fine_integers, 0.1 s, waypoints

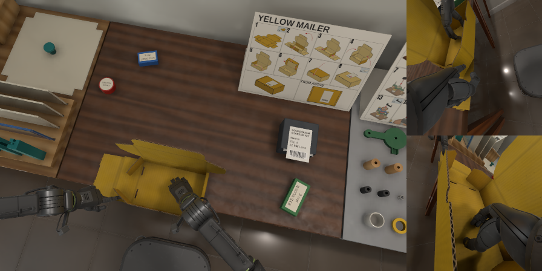R 421 -38 794, 0 0 -100, 67 74 0, 33, tips 14 18 104, 18 60 104, 4 66 104, -10 67 102, -23 68 92. L 331 229 816, -14 21 -97, -54 80 26, 0, tips 36 -67 75, 22 -123 78, 4 -30 60, -8 -28 54, -17 -29 51. Base. Camera 342 -141 1830, 28 6 -96, 20 -98 0
42142,-3788,79423,11364,29281,5,3251,1404,1784,10369,1785,6036,10446,353,6554,10440,-1047,6726,10225,-2295,6849,9182,33108,22908,81558,8850,-29118,-3822,0,3620,-6742,7496,2208,-12318,7821,449,-2971,6044,-798,-2819,5443,-1691,-2891,5110,0,0,0

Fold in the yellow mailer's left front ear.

42175,-3978,78223,11437,29267,-50,3983,1314,1394,10444,1717,6422,10509,352,6634,10480,-1046,6745,10227,-2287,6831,9182,37626,20767,81558,7468,-29615,-3872,0,3618,-6736,7493,2154,-12873,6945,447,-2964,6044,-774,-2772,5529,-1567,-2807,5192,21,-3,1
